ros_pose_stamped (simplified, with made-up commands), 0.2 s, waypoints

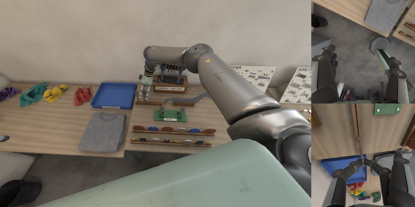R 683 -91 163, -3 28 -96, -95 29 12, 0, tips 0 -9 144, 23 85 143, 0 7 146, -23 85 143. L 340 446 460, 0 0 -100, 0 -100 0, 126, tips 0 76 145, 23 -74 147, 0 -74 147, -23 -74 147. Base. Head -16 53. Camera 126 -19 753, 57 -17 -80, -28 -96 0
right_pose: {position: {x: 0.6833, y: -0.0909, z: 0.1632}, orientation: {x: -0.582, y: 0.801, z: 0.123, w: 0.068}}
right_gripper: {position: 0.0000}
right_thumb: {thumb_x: 0.0000, thumb_y: -0.0090, thumb_z: 0.1442}
right_index: {index_x: 0.0230, index_y: 0.0849, index_z: 0.1425}
right_middle: {middle_x: 0.0000, middle_y: 0.0066, middle_z: 0.1460}
right_ring: {ring_x: -0.0230, ring_y: 0.0849, ring_z: 0.1425}
left_pose: {position: {x: 0.3398, y: 0.4462, z: 0.4600}, orientation: {x: 1.000, y: 0.000, z: -0.001, w: 0.001}}
left_gripper: {position: 0.1261}
left_thumb: {thumb_x: 0.0000, thumb_y: 0.0757, thumb_z: 0.1449}
left_index: {index_x: 0.0230, index_y: -0.0741, index_z: 0.1465}
left_middle: {middle_x: 0.0000, middle_y: -0.0741, middle_z: 0.1465}
left_ring: {ring_x: -0.0230, ring_y: -0.0741, ring_z: 0.1465}
base: {forward: 0.0000, left: 0.0000, turn_left: 0.000}
head: {pan: -0.281, tilt: 0.931}

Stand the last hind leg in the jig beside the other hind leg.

right_pose: {position: {x: 0.6835, y: -0.0910, z: 0.1638}, orientation: {x: -0.582, y: 0.801, z: 0.123, w: 0.068}}
right_thumb: {thumb_x: 0.0000, thumb_y: 0.0040, thumb_z: 0.1379}
right_index: {index_x: 0.0230, index_y: 0.0889, index_z: 0.1406}
right_middle: {middle_x: 0.0000, middle_y: -0.0141, middle_z: 0.1348}
right_ring: {ring_x: -0.0230, ring_y: 0.0889, ring_z: 0.1406}
left_pose: {position: {x: 0.3398, y: 0.4464, z: 0.4599}, orientation: {x: 1.000, y: 0.000, z: -0.002, w: 0.001}}
base: {forward: 0.0000, left: 0.0001, turn_left: 0.000}
head: {pan: -0.279, tilt: 0.930}
